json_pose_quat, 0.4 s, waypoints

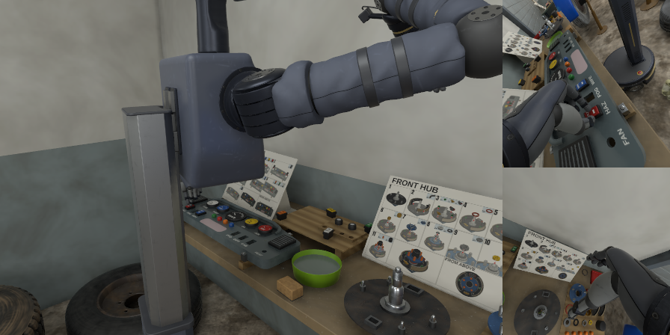R 490 -166 1439, 0 0 -100, 100 0 0, 96, tips 15 -12 123, 21 106 124, 4 106 125, -13 107 122, -28 104 102. L 121 649 937, 0 0 -100, -25 97 0, 3, tips 15 -33 124, 16 -57 126, 6 -44 74, -10 -40 66, -21 -39 60. Base. Camera -215 -793 1492, 39 88 -27, 91 -41 -3
{"right": {"position": [0.490, -0.166, 1.439], "rotation": [0.000, -0.707, -0.707, 0.000], "gripper": 0.096, "thumb": [0.015, -0.012, 0.123], "index": [0.021, 0.106, 0.124], "middle": [0.004, 0.106, 0.125], "ring": [-0.013, 0.107, 0.122], "little": [-0.028, 0.104, 0.102]}, "left": {"position": [0.121, 0.649, 0.937], "rotation": [0.000, 0.125, -0.992, 0.000], "gripper": 0.003, "thumb": [0.015, -0.033, 0.124], "index": [0.016, -0.057, 0.126], "middle": [0.006, -0.044, 0.074], "ring": [-0.010, -0.040, 0.066], "little": [-0.021, -0.039, 0.060]}, "base": [0.000, 0.000, 0.000]}

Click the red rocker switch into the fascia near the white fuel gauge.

{"right": {"position": [0.489, -0.171, 1.437], "rotation": [0.002, -0.707, -0.707, -0.001]}, "left": {"position": [0.120, 0.649, 0.925], "rotation": [-0.001, 0.125, -0.992, 0.000], "gripper": 0.000, "thumb": [0.015, -0.042, 0.123], "index": [0.017, -0.048, 0.123], "middle": [0.006, -0.044, 0.073], "ring": [-0.010, -0.040, 0.065], "little": [-0.021, -0.040, 0.059]}}
